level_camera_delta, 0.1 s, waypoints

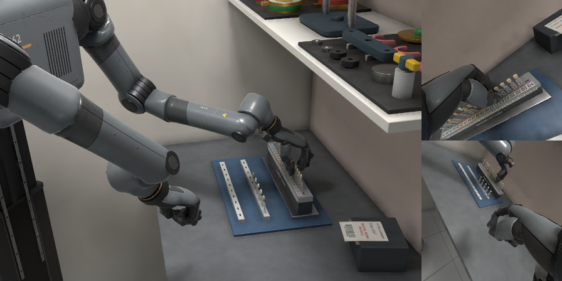R -94 647 882, 1 100 0, 78 0 62, 0, tips 36 77 95, 30 110 121, 6 41 65, -13 37 59. L 211 701 1227, 5 100 0, -98 5 -20, 12, tips 23 -38 124, 24 -57 124, 6 -76 125, -15 -76 121. Base. Camera 804, -2 44 90, 100 4 0

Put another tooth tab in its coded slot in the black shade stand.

R501500500i500500500m500500500r500500500 L500500500501500500517t501516501i501494500m500500500r500500500 B500500501
